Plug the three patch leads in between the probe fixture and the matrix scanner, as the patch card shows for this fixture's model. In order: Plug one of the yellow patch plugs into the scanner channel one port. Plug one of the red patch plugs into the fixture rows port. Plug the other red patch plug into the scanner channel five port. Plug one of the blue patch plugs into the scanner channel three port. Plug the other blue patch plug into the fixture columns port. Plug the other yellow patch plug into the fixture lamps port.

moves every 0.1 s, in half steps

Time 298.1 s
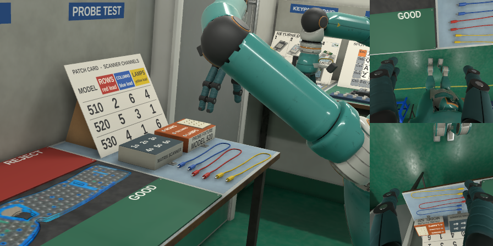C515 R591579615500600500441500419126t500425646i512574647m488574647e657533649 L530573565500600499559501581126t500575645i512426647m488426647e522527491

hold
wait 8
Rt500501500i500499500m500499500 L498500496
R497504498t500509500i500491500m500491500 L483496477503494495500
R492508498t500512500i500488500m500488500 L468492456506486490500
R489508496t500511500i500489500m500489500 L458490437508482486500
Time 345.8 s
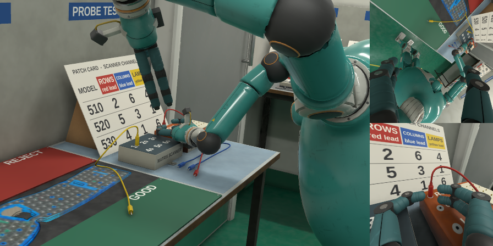C515 R495616662446506584584489554021t500481629i512518630m488518630e573557633 L489546492525582551474455585126t500575645i512426647m488426647e538511424

R517422472486508498500
R522404458467516495500
R527412433450522493500
R531444407440526492500
R535478395434530490500
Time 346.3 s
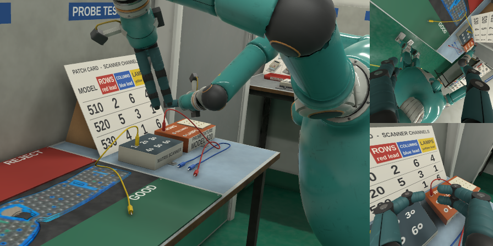C515 R503595647460538583591502542021t500481629i512518630m488518630e576536639 L490546491525582551474455585126t500575645i512426647m488426647e538511423

R534496396431530490500
R532504400430530491500e500496497
R531508402430530491500
R531512402430530491500
R534526402429530490500
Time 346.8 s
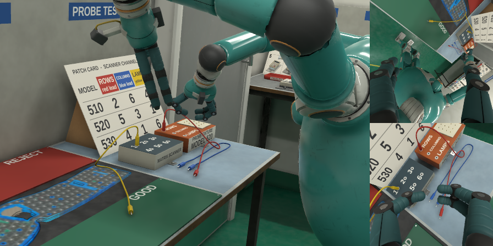C515 R513597618485586549599512511021t500481629i512518630m488518630e576536639 L490546491525582551474455585126t500575645i512426647m488426647e538511423

R530546412431530490500
R524580431434528490500
R516598452443524492500
R507590480459518495500
R501566496476510497500
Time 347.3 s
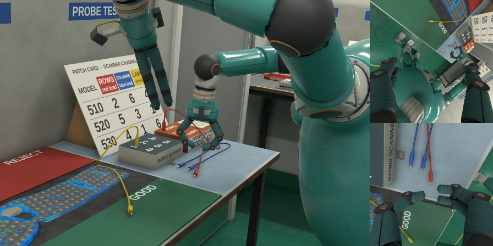C515 R518617601498600500599502484021t500481629i512518630m488518630e581555644 L489546492525582551474455585126t500575645i512426647m488426647e538511423

R500540500
R501520499497500500500
R501510499
hold
R500502500
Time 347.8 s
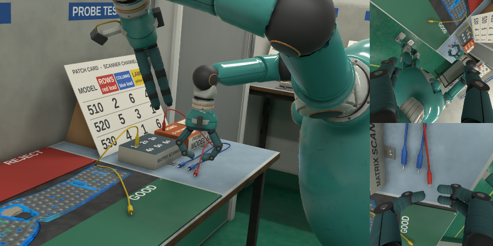C515 R519623601498600495598501482021t500481629i512518630m488518630e582559644 L489546492525582551474455585126t500575645i512426647m488426647e538511423

hold
hold
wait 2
R500512508
R502524515500502500500
R504534517499502499500
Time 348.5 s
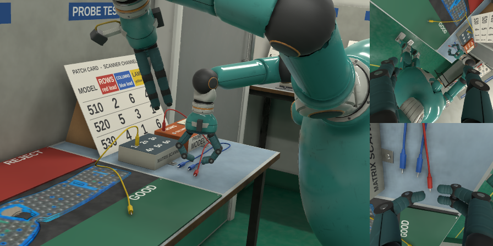C515 R519626603499600495598500481021t500481629i512518630m488518630e583560644 L489546492525582551474455585126t500575645i512426647m488426647e538511423

R502536515e507512504
R501532511
R502526507
R503522503
R501520501
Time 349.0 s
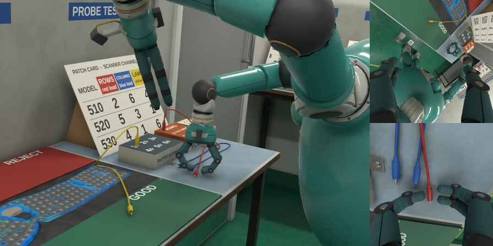C515 R519634605499600494598500481021t500481629i512518630m488518630e584564644 L489546492525582551474455585126t500575645i512426647m488426647e538511423

R500514500
R500510500
R501506499
R504502498
R507502498
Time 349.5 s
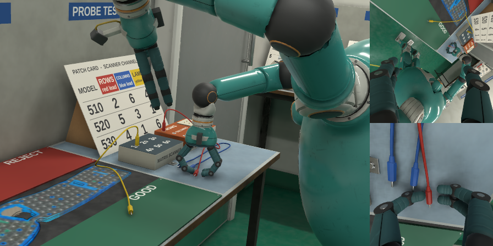C515 R520636605499600494598500481020t500481629i512517630m488518630e585565644 L489546492525582551474455585126t500575645i512426647m488426647e538511423

R510502498t500500501
R508504500i500501501
hold
R503504500
Ri500501502
hold
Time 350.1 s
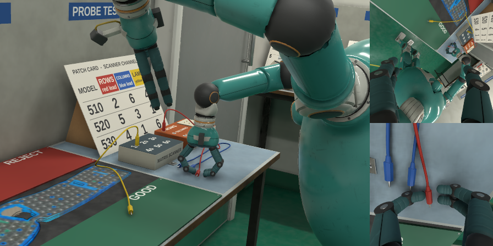C515 R521636605499600495598500482020t500481629i512517630m488518630e585565645 L489546492525582551474455585126t500575645i512426647m488426647e538511423

Rt500501501i500502502
hold
hold
Ri500503502
hold
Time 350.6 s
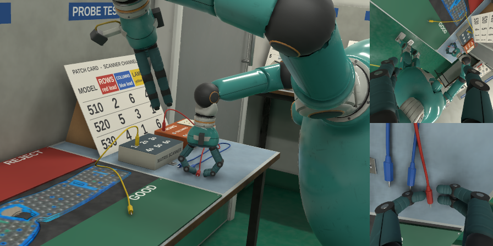C515 R521636605499600495598500482019t500481629i512517630m488518630e585565645 L489546492525582551474455585126t500575645i512426647m488426647e538511423

hold
R501504501
R503502503t500499501i500504502
hold
R502504504
hold
R502506504500502500500
